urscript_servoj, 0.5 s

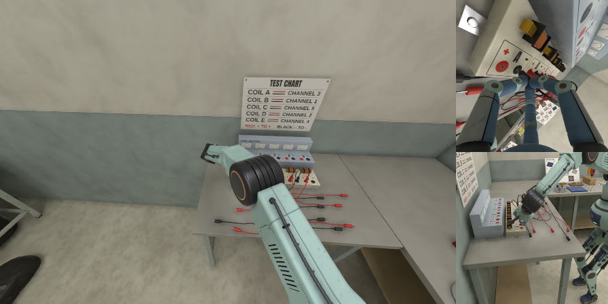R joints -29 58 60 -51 81 131, 596 135 79, 17 -74 -65, 9 -64 76, 5, tips 0 -16 147, 7 -1 142, -8 0 143. Torso joints 282. Base. Camera 56 215 691, 75 5 -66, 6 -100 0
servoj([-0.5086, 1.0126, 1.0430, -0.8966, 1.4090, 2.2821])
rq_move(246)
set_thumb([0.000, -0.016, 0.147])
set_index([0.007, -0.001, 0.142])
set_middle([-0.008, 0.000, 0.143])
set_torso([0.282])
set_base([0.000, 0.000, 0.0000])

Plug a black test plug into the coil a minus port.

servoj([-0.5088, 1.0275, 1.0380, -0.8978, 1.4023, 2.2894])
set_thumb([0.000, -0.014, 0.146])
set_index([-0.007, -0.002, 0.133])
set_middle([0.008, -0.003, 0.134])
